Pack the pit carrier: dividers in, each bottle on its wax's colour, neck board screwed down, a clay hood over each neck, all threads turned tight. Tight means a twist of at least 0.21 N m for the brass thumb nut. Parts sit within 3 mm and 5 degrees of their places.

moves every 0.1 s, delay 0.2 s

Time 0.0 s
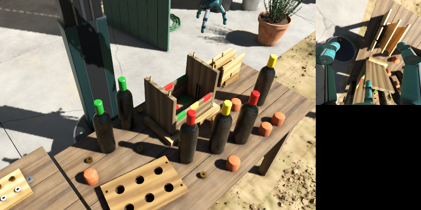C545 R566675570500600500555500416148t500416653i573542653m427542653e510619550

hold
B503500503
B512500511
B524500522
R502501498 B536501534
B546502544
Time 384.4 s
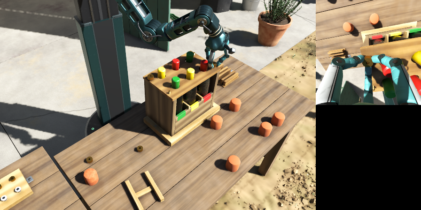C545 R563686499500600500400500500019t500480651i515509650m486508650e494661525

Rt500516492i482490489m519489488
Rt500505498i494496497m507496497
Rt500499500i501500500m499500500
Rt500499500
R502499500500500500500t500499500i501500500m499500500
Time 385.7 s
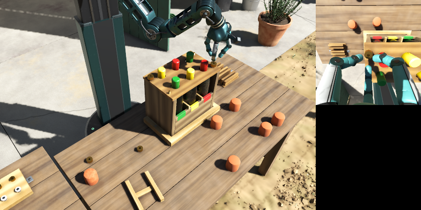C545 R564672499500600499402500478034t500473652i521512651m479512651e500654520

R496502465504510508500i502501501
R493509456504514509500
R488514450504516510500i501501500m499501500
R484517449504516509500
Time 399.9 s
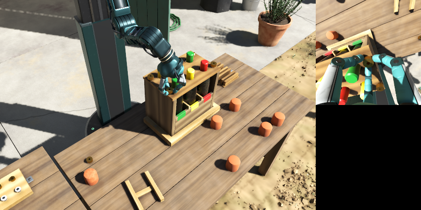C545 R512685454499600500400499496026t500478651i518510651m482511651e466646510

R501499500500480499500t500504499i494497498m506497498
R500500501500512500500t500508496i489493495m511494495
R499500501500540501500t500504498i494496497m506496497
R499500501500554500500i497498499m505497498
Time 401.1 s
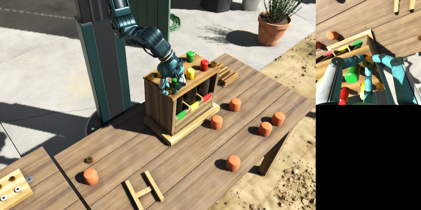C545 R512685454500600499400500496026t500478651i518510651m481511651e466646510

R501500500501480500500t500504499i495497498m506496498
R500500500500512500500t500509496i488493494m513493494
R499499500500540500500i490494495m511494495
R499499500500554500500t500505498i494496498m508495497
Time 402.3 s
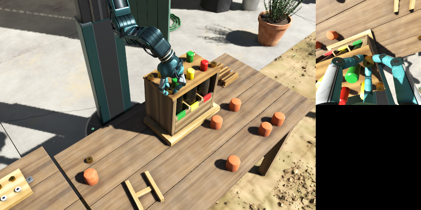C545 R512685454499600500400499496026t500479651i518510651m481511652e466645510

R501499500500480499500t500505498i494497498m507496497
R500500500500512500500t500508497i489494495m511494495
R499500500500540500500t500504498i495497497m506497497
R499499500500554500500i496497498m507496497
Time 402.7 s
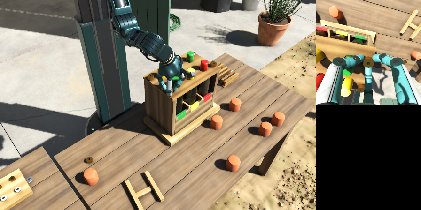C545 R513685454500600500405500468023t500480651i517510651m483510652e467643506

R500499500500554500500m506497497
R500499500500541500500t500501499i498499499m502499499
R500499500500521499500t500499500i501500500m499500500
R500499500500488500500m499501500
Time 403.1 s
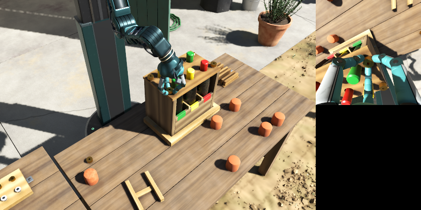C545 R513685454500600500407500538023t500480651i517510651m483510651e465648515

R500500500499459500500t500499500
R500500500499446500500
R500500500500446500500t500501501i502501501m499501501
R500500499501459500500t500501500i499499500m502499499
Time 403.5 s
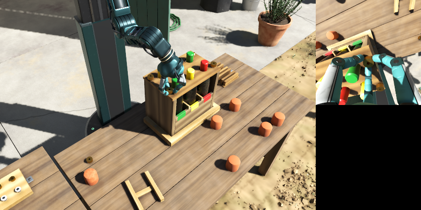C545 R512685454500600499400500496026t500478651i518510651m481511652e466646510

R501500500501480500500t500505498i493496497m508496497
R500500501500513500500t500509496i488493494m513493494
R499500501500541500500t500507497i491495496m510494495
R499499501500554500500t500504498i495497498m508496496
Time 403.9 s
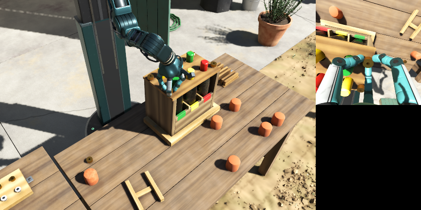C545 R513685454500600500405500468022t500480651i516509650m482510651e467643506

R500499501500554500500i496498498m506497497
R500499501500541499500t500501499i498499499m502499499
R501499501499521499500t500499500i500500499m499500500
R500499501499489500500i501500500
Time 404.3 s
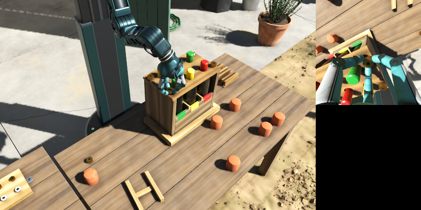C545 R512685454500600500407500537023t500480651i516510651m483510651e465648515

R500499500500460501500
R500500499500446500500
R500500499500446500500t500497501i503502501m500500501
R501500499500462500500t500501500i499500500m502499500
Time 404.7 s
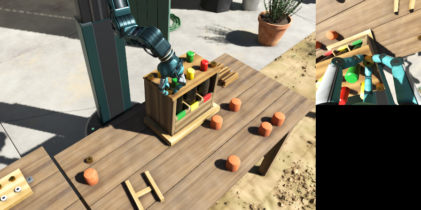C545 R512685454499600500400499496026t500478651i518510651m482511651e466645510

R501499500500480500500t500505498i494496497m507496497
R500500500500492500500t500510496i488493495m512493494
Rt500507497i491495496m510494495
R500499500t500504499i495497498m507496497
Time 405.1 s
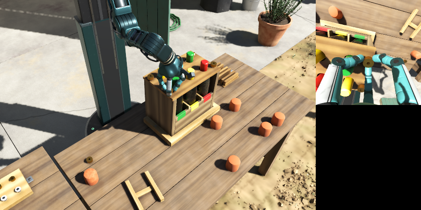C545 R513685454500600500409500459023t500480651i517510650m483510651e468642505

hold
R500500500500504500500
R500500500500521500500
R500500500500540500500
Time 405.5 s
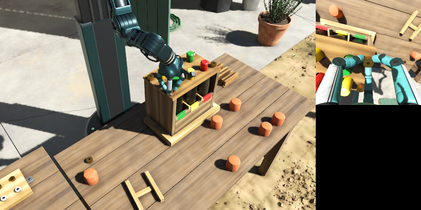C545 R513685454500600500408500461023t500480651i517510651m483510652e468642505

R500500500500552500500
R500500500500553499500t500503499i496498499m505497498
R500500500500540499500t500501499i499499499m502499499
R500500500500520500500t500499500i501500500m499500500
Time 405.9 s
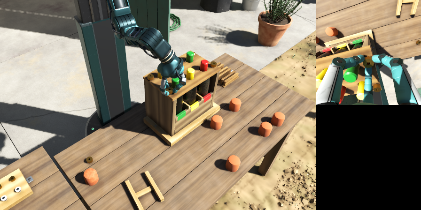C545 R513685454500600500403500526023t500480651i517510651m483510652e465647514

R500500500500488501500t500499500
R500501500500460501500t500499500
R500501500500446500500
R500500500500445499500t500500501i503502501m499501500
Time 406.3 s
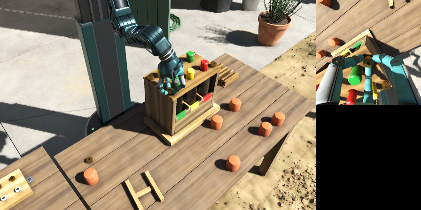C545 R513685454499600500401499517026t500478651i518510651m482511652e466647512

R500499500500459499500i500500501m502499499
R501499500500480499500t500504499i494496498m507496497
R500500500501512500500t500508496i489494495m511494495
R500500500501541500500t500504498i495497498m506496498
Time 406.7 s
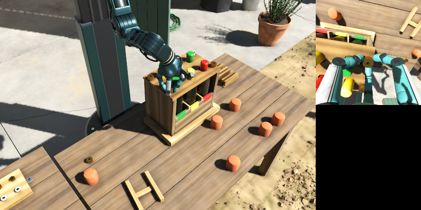C545 R513685454500600499408500460025t500479652i518510651m482510651e468642505

R500499500500555500500t500504498i496498498m507496497
R500499501499554500500t500503499m506497498
R500499500499540500500t500501499i498499499m502499499
R500499500500520500500t500499500i500500499m499500500
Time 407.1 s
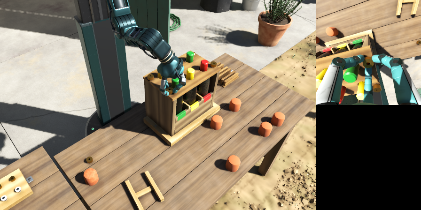C545 R512685454500600500403500526023t500479651i517510651m483510651e465648514

R500500500500488500500i501500500
R500500501500460500500
R500500500500446500500
R500500499500446500500t500500501i503502501m498501501
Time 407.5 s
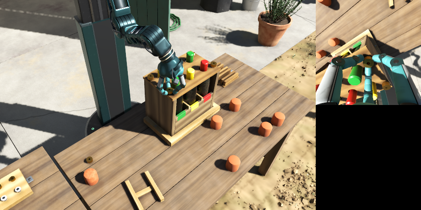C545 R512685454500600500401500517025t500478651i518510651m482511652e465647513

R501500499500459499500i499500500m502499499
R501499500500479499500t500504498i494496497m507496497
R500500501500512500500t500509496i488493495m513493494
R499500500500541501500t500506497i493496497m509495496
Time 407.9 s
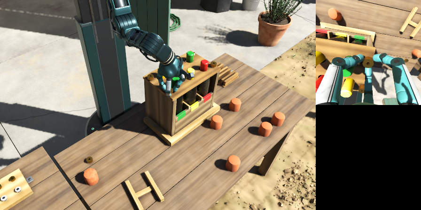C545 R513685454500600500408500460025t500479652i518510651m482511652e468642505

R499499500501555500500
R500499501500554499500t500504499i495497498m506496497
R500499500500540499500t500501499i498499499m502499499
R500499500499521500500t500499500i501500500m499500500
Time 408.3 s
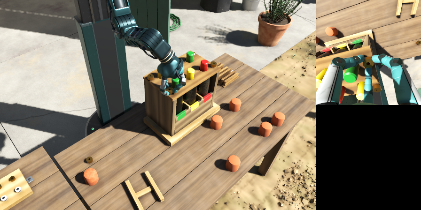C545 R513685454500600500403500525022t500480651i516509651m483510651e465647514

R500499501499489501500
R500500501500460501500
R500500500500446500500
R500500499500446499500t500500501i503502501m500500501
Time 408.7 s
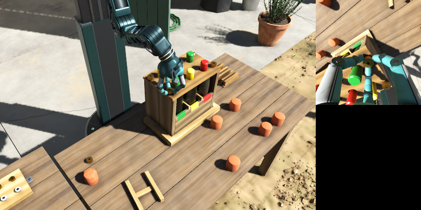C545 R512685454499600500401499517025t500478651i518510651m482510651e466647513

R501500499500459499500i500500501m501499500
R501500500501479500500t500504499i494497498m506496498
R500500500500512501500t500507497i489494496m511494495
R500499500500541500500t500503498i495497497m506497497
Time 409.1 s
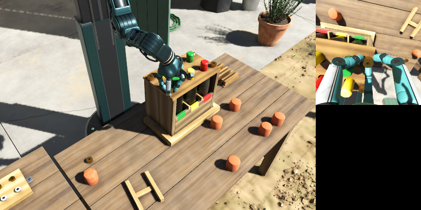C545 R513685454500600500408500460025t500479652i518510652m482510652e468642505

R500499500500555500500t500504498i496497498m507496496
R500499500500554499500t500503498m506497497
R500499500499540499500t500501500i498499500m502499500
R500499500499520500500t500499500i500500501m499500500
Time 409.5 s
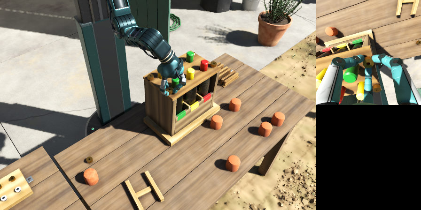C545 R512685454500600501403500526023t500479651i517510651m483510651e465647513

R500499500500488500500i501500500m499501500
R500500501500460500500t500499500
R500500500500446500500
R500500499500446500500t500500501i501501501m501499501
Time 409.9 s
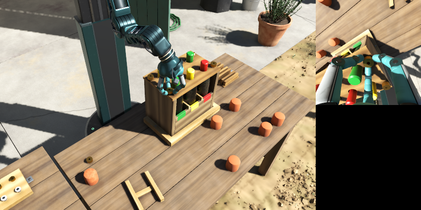C545 R512685454500600500401500516026t500478651i518510652m482511652e465647513

R501500499500460500500i498499499m502499499
R501500500500480500500t500505498i493496497m507496497
R500500501500512500500t500508497i489494495m511494495
R500499500500540500500t500504498i495497498m506496497
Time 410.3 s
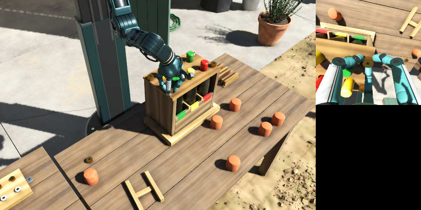C545 R513685454500600500408500460024t500479652i517510651m482510652e468642505

R500499500500554500500i494497498m507496497
R500499501500554499500i495497498m506497497
R500499501500541499500t500501499i498499499m502499499
R501499500500521500500t500500499i500500499m499500500
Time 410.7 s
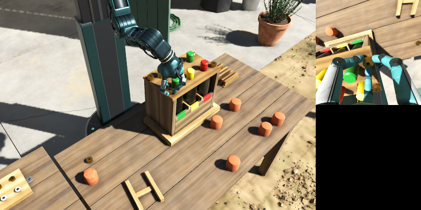C545 R512685454500600500403500525023t500479651i516509651m483510652e465647514

R500499500500488500500t500499500i501501500m499501500
R500500501500459500500
R500500500500446500500
R500500499500446500500t500500501i502501501m501499500
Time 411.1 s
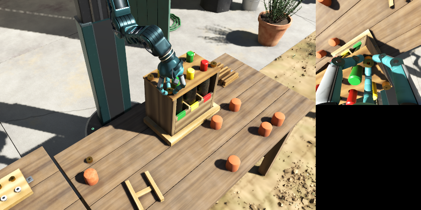C545 R513685454500600500401500516026t500478651i518510651m481511652e465647513

R500500499500460500500i499499500
R501500500500480500500t500504498i494496497m507496497
R500500501500512500500t500508497i489494495m511494495
R500499501500540500500t500504498i495497498m506496497
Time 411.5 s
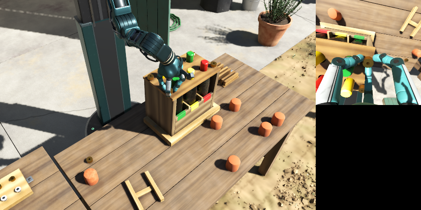C545 R513685454500600500408500460025t500478652i517510651m482510652e468642505

R500499501500554500500t500503499i495497498m507496497
R500499501500554499500m506497497
R500499500500541499500t500501499i498499499m502499499
R501499500499521499500t500500499i500500499m499500500
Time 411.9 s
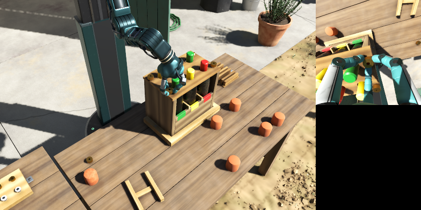C545 R512685454500600500403500525023t500479651i516509651m483510651e465647514

R500499500499489500500t500499500i501500500
R500500501500460501500
R500500500500446501500
R500500499500446500500t500500502i503502502m501500501
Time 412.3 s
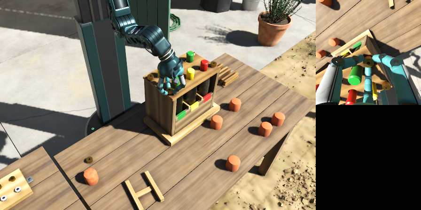C545 R512685454499600500401499516025t500478651i518510651m482510652e465647513

R501499499500462499500t500499500i499500500m501499499
R501500500501480499500t500504498i493496497m507496497
R500500500500492500500t500509496i488493494m512493494
Rt500509497i488493495m512493495
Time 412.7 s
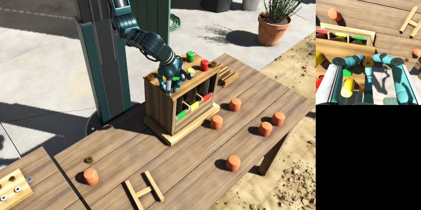C545 R513685454500600500408500461025t500478651i518510651m482510651e468642505

Rt500505499i493496497m508495497
Ri493496497
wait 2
R500500500500521500500t500504498i494497497
R500501500500542500500m507496496
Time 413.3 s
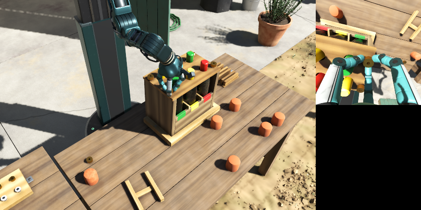C545 R513685454500600500409500459022t500480652i517510651m483510652e468642505

R499500500500553500500t500503499m507496497
R500500500500553500500i495498498m506497497
R500500500500540500500t500501500i498499500m502499500
R500500500500520499500t500500499i501500500m499500500
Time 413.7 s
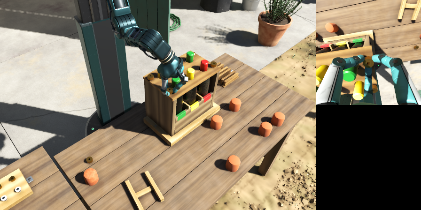C545 R512685454500600500401500517023t500480651i517510651m483510652e465647514

R500500500500488500500t500499500m499501500
R500501500500460501500t500498500i501501500m499501500
R500501500500446500500
R500500500500445499500t500501501i500500501
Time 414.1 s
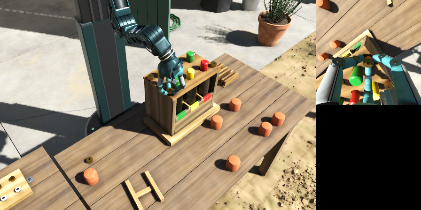C545 R513685454500600500404500526025t500479651i518510652m482511652e466647513

R500499500500459499500t500501500i497499499m503498499
R501499500500480500500t500506498i492495496m508495496
R500500500500513500500t500508496i488493494m512493494
R500500500500541500500i490494496m511494495
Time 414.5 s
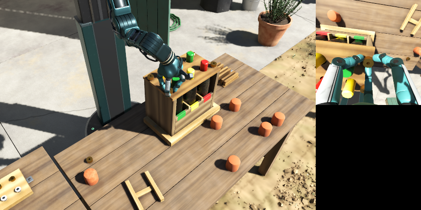C545 R512685454500600500408500461025t500478652i518510652m482510652e468642505

R500499500500554500500t500505498i493496497m509495496
R500499501500554500500t500504499i495497498m506496498
R500499500500540499500t500501500i498499499m502499499
R500499500500520499500t500499500i500500499m499500500
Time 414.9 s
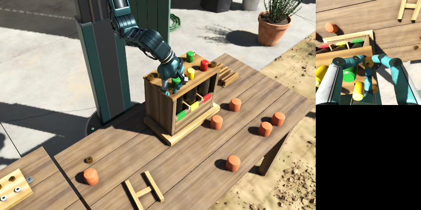C545 R512685454500600500401500517022t500480651i516509651m483510651e465647514

R500500500500488500500i501500500m499501500
R500500501499460501500
R500500500499446500500
R500500499500446500500t500501501i502501501m501500501
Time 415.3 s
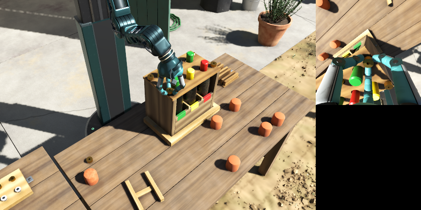C545 R512685454500600500403500526025t500478652i518510651m482511652e465647513

R501500499501459500500t500501500i498499499m503498499
R501500500500479500500t500505498i492495497m508495497
R500500500500512500500t500508497i489494495m511494495
R499499500500541500500t500505498i493496497m508495496
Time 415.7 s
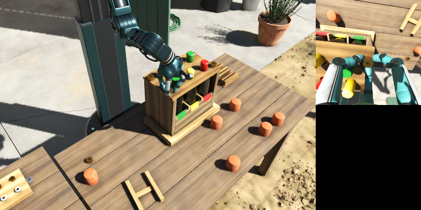C545 R513685454500600500408500461025t500479652i518510652m482510652e468642505

R499499501500555500500i495497497
R500499501500554499500t500503498i496498498m505497497
R500499500500541499500t500501499i498499499m502499499
R500499500499521500500t500499500i499500500m499500500
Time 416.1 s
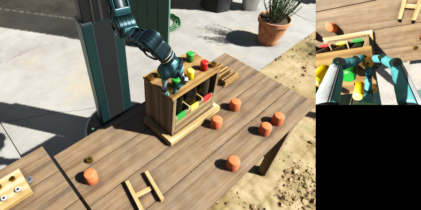C545 R513685454500600500401499516023t500480652i516509651m483510652e465647514

R500499501499488500500t500499500i501500500m499501500
R500500501500460500500t500498500i501501500m499501500
R500500500500446500500
R500500499500446500500t500501501i501501501m501499501
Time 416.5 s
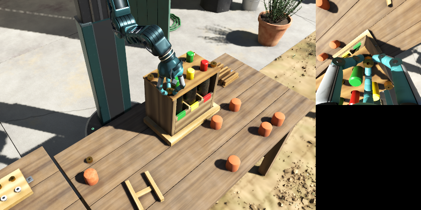C545 R512685454500600500403500526026t500478652i518510652m482511652e465647513

R501499499500460500500t500501500i497499499m503498499
R501499499500480500500t500505498i492495496m508495496
R500500500500512500500t500508496i488493494m511494494
R500500500500540500500t500504499i495497498m506496497
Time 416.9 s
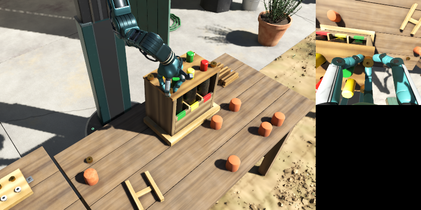C545 R513685454500600500408500462025t500478652i518510652m482510652e468642505

R500499501500554500500t500504499i495497498m507496497
R500499501500555499500t500503499m506496497
R500499500500541499500t500501499i498499499m502499499
R500499500500520500500t500500499i500500499m499500500
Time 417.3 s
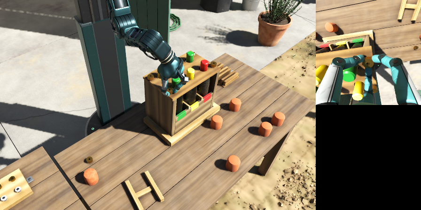C545 R512685454500600500401500516023t500479652i516509651m483510652e465648514

R500500500499488501500t500499500
R500500501499460501500
R500500500500446500500
R500500499501446499500t500500501i503502502m501500501
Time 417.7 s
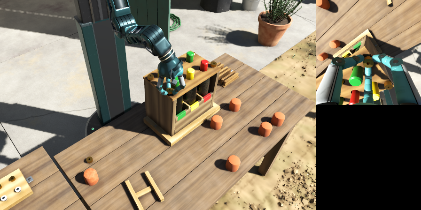C545 R513685454499600500403499526025t500478651i517510651m482511652e465647513

R501500499501460499500i500500501m502499499
R501500500500480500500t500505498i494497498m507496497
R500499501500512500500t500508496i489494495m511494494
R500499500500540500500t500504498i495497497m506496497
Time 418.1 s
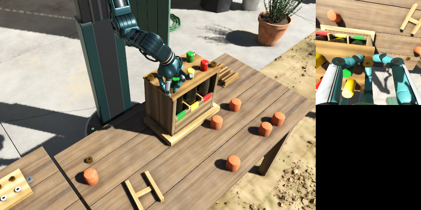C545 R513685454500600500408500462026t500478652i519511652m482510652e468642505

R500499500500554500500i495497498m507496497
R500499501500555500500i496498498m506496497
R500499500499540499500t500501499i498499499m502499499
R500499500499520500500t500500499i501500500m499500500
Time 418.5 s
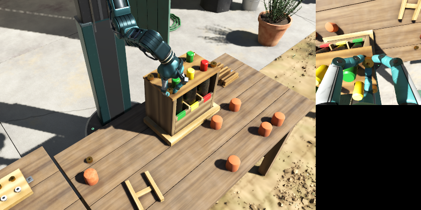C545 R512686454500600501401500517023t500479651i517510651m483510652e465647514

R500499500500488500500t500499500m499501500
R500499501500460501500
R500500500500446500500
R500500499500446500500t500500501i502501501m501500501
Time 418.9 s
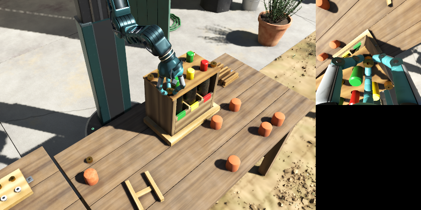C545 R513685454500600500403500526026t500478651i518510651m482511652e465647513

R501500499500459499500i499500500m501499500
R501500500500480499500t500504498i494496497m507496497
R500500500500512500500t500509497i488493495m512493494
R499500500500541501500t500506498i492495497m509495496
